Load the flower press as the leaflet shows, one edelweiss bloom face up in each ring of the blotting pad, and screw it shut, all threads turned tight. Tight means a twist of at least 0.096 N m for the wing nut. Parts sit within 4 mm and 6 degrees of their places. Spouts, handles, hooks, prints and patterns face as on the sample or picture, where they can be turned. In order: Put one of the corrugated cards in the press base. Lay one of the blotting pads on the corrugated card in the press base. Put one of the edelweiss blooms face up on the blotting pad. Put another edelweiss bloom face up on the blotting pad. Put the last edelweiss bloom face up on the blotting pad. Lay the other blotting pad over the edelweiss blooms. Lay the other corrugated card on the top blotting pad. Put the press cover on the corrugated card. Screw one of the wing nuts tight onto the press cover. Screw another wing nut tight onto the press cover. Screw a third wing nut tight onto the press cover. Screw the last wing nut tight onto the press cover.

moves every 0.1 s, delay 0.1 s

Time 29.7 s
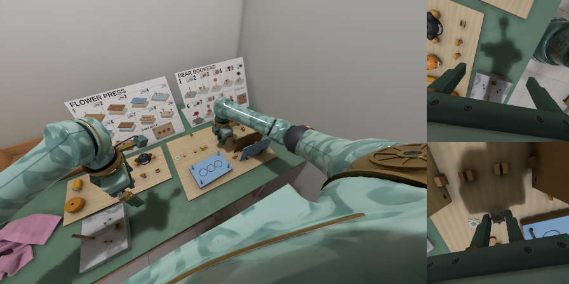C552 R509641360500600500551500414027e569584319 L441604289501600500554500416110e387569245

R495477470499491500500
R494491458499492500500
R493499452499492499500
R493502453499492500500
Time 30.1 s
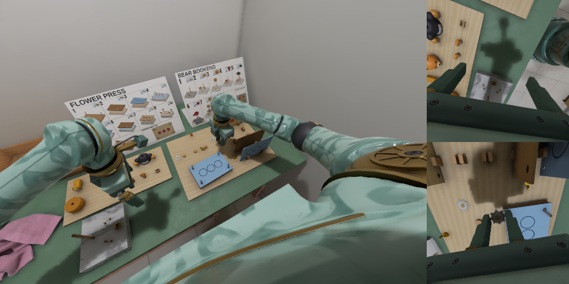C552 R507633346500600501561501421027e574583318 L441604289501600500554500416110e387569245

R494511460499492500500
R496521468500492500500
R498523481500494500500e499516486
R499519494500496500500
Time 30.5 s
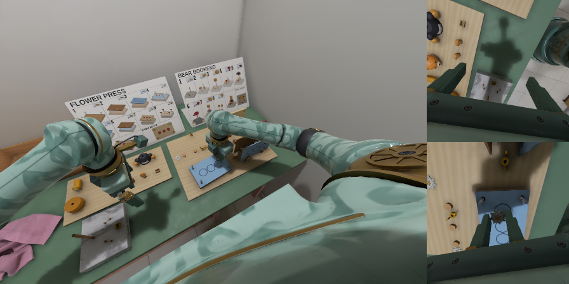C552 R505639331500600500570500429027e575589313 L441604289501600500554500416110e387569245

R500511499
hold
R500500499
hold
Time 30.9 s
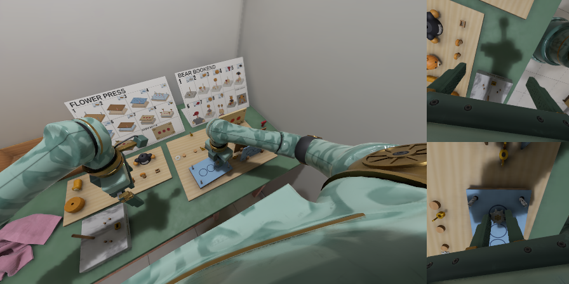C552 R505643330500600500572500431027e575590312 L441604289501600500554500416110e387569245

R500501500
R500504500
R500507500
R500505500
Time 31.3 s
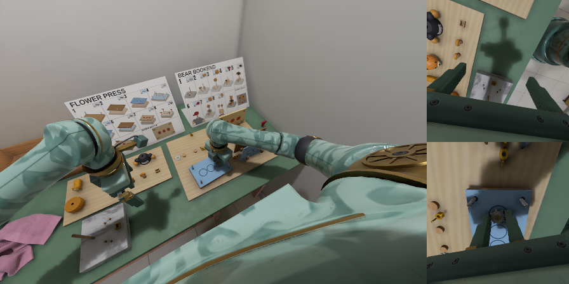C552 R505645330500600500572500431027e575591311 L441604289501600500554500416110e387569245

R500501500500500500511
hold
hold
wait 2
R500494500
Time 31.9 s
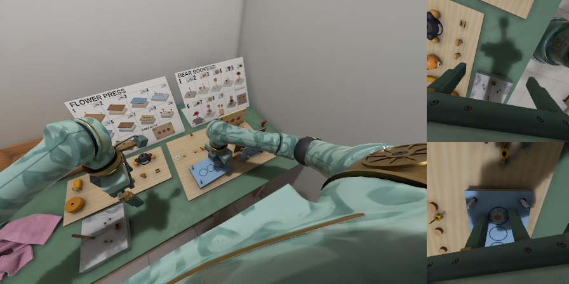C552 R505645330500600500572500431038e574591311 L441604289501600500554500416110e387569245

R500487500
R500480500500501500500
R499475505500502500504
R496478523500503500500
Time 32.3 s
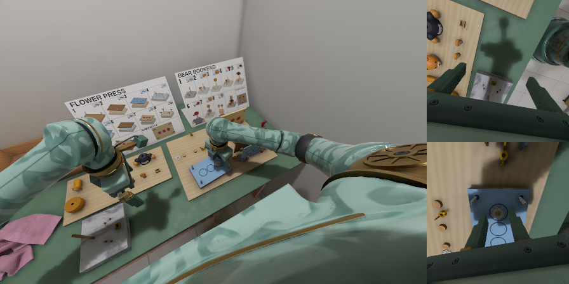C552 R504639331500600500571500430038e575587314 L441604289501600500554500416110e387569245

R493485542499504500500
R491492551499504500500
R490497554500504500500e472496510
R490500554501504500500
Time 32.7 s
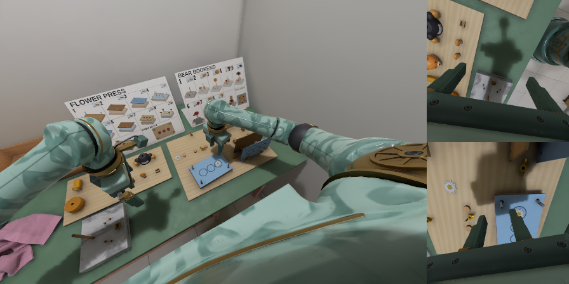C552 R501633349500600499567499426042e565583320 L441604289500600500554500416110e387569245

R491504552501504500500
R493518542501504500500
R495532530501504500500
R498534515502503501500
